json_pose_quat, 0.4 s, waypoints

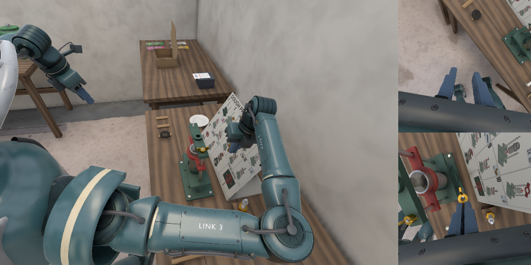R 402 -457 259, 14 21 -97, 33 -93 -15, 3. L 404 63 377, 31 -15 -94, -44 -90 0, 30. Base. Camera -79 -402 749, 74 11 -67, 19 -98 5
{"right": {"position": [0.402, -0.457, 0.259], "rotation": [0.093, -0.979, -0.159, -0.086], "gripper": 0.003}, "left": {"position": [0.404, 0.063, 0.377], "rotation": [0.037, 0.959, -0.224, 0.168], "gripper": 0.030}, "base": [0.000, 0.000, 0.000]}

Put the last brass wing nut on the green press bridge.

{"right": {"position": [0.441, -0.398, 0.307], "rotation": [0.049, -0.975, -0.171, -0.137], "gripper": 0.000}}
